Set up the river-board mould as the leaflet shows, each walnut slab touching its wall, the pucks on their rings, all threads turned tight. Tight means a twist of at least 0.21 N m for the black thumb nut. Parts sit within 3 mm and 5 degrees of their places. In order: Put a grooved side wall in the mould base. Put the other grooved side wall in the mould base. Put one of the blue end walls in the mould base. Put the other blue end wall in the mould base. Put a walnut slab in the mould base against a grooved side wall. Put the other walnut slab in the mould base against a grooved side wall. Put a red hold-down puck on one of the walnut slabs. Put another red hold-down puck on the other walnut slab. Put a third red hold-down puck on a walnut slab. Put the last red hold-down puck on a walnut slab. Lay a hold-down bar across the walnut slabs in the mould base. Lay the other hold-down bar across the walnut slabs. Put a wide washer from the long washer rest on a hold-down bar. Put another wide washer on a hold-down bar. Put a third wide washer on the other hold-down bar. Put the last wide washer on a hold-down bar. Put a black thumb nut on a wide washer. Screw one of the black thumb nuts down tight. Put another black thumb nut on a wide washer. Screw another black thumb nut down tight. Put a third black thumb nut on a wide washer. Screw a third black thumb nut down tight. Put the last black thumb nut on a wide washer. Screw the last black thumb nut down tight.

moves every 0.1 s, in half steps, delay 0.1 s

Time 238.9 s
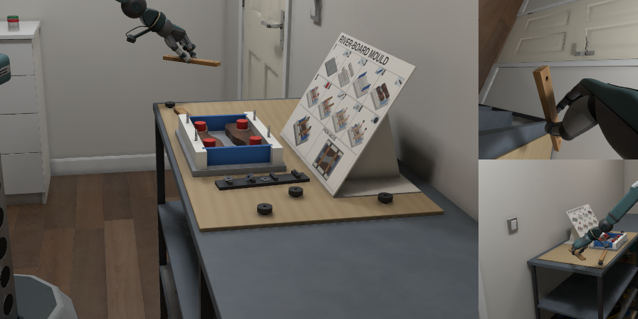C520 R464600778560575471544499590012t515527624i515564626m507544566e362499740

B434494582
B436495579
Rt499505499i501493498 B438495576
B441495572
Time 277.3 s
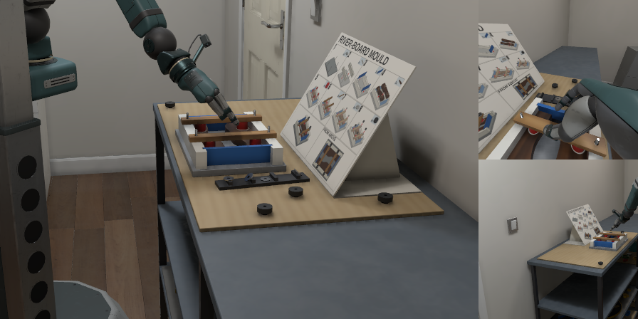C520 R501602618564576515521501402020t515522625i515572625m506543574e408501675

Rt500496500i500504501
Rt499486502i499515502
Rt500475501i500527500
Rt500471498i500527498
Rt501479497i501519497
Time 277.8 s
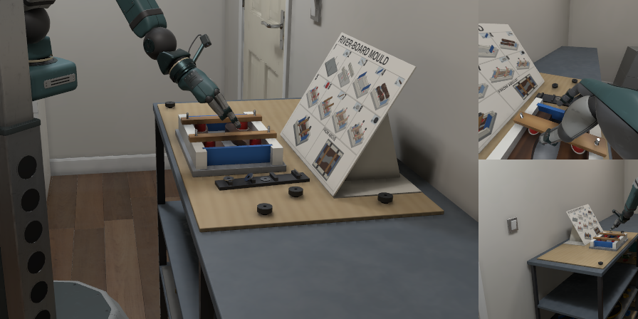C520 R501602618564576515521501402049t515504627i515592627m506544574e409501675

Rt500488497
hold
hold
hold
R500498491497496505500t500505501i500493501
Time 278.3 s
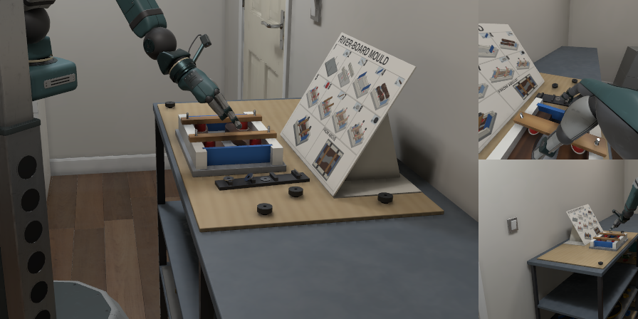C520 R501602618564576515521501402071t515488623i516604624m506544574e409501675

R503498481493494510500t500512501i499487501
R504498470490490515500t500514501
R504498466488488519500t500512498i500494499
R504498462487486521500t500511492i500493489
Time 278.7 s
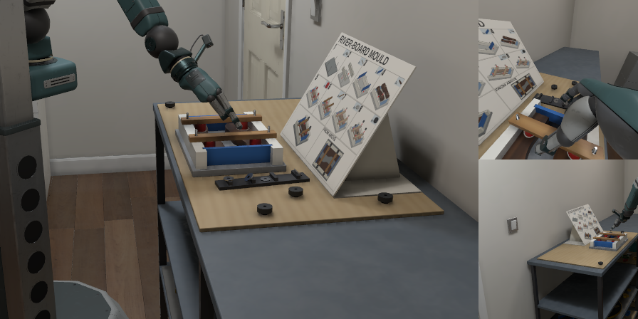C520 R501601615558580514525498403054t515498624i515591626m506544574e409502674

R504498462487484521500t500513484i500490484
R504498460487484521500t501510485i501490484
R503498459487484521500t501511489i502490490
R502496461488484519500t501511495i502489496
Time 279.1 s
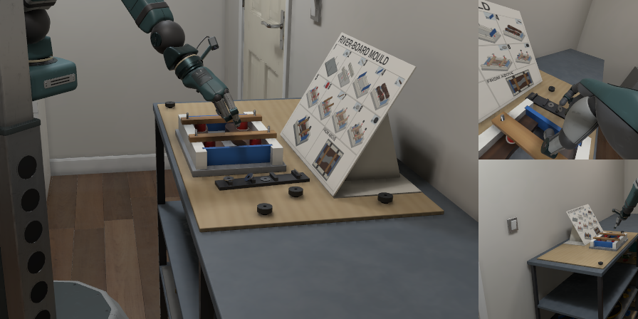C520 R501601607544589512536495407033t516514611i515580611m506544574e410505671

R500498460488484519500t501510498i501491499
R500498460488484519500t500501499i500499499m500500499
R500500460490482520500t500499500i500498500m500500501
R500498460490482520500t500499500m500500501
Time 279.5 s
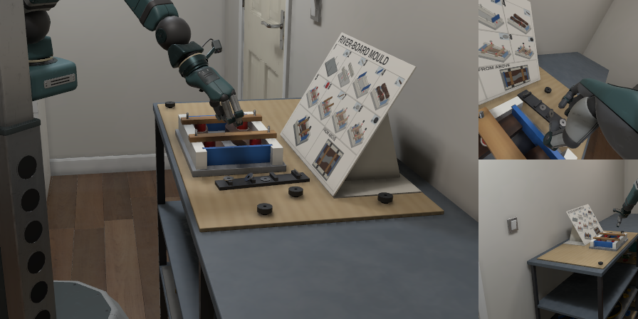C520 R501601599530595509548493413017t517524606i517570607m506544574e411509667

R500500460490482520500t500502500m500500501
R498500459491482518500t500501500m500500499
R498504459491482518500t500504499i500496499m500500497
R498514459491482518500t500501500i500499500m500500499
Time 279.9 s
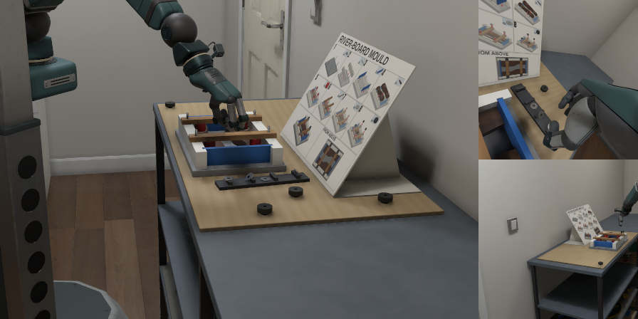C520 R501601590515599505560495420017t517524606i517568607m506543575e413515663

R497528461491482518500t500503499i500497499m500500499
R498548468493484514500t501500501i500502501m500500502
R497560479496490509500m500500501
R499556488t500499501
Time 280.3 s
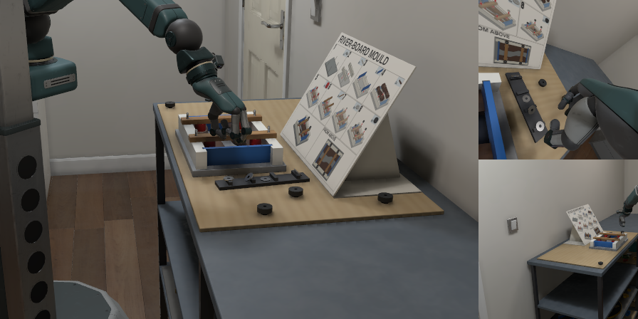C520 R500607582502600501570499428013t517526606i517566607m506543573e416524657

R500540496499498502500
R500522500
hold
hold
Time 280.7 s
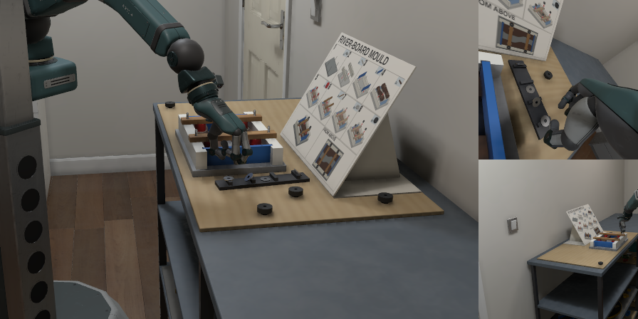C520 R500616581500600500572500430015t517526607i517568608m506543574e418529655

hold
R500522500
R499542502
R497544501
